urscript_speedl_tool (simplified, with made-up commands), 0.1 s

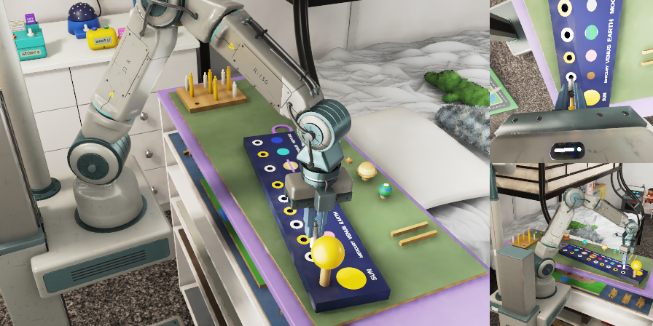R 124 648 746, 0 100 0, 97 0 23, 10. Base. Camera 754, -1 56 83, 100 1 0

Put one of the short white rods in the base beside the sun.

speedl(in_tool([0.000, 0.000, 0.065, 0.00, 0.00, 0.00]), a=5)
rq_move(255)
set_base([0.000, 0.000, 0.00])
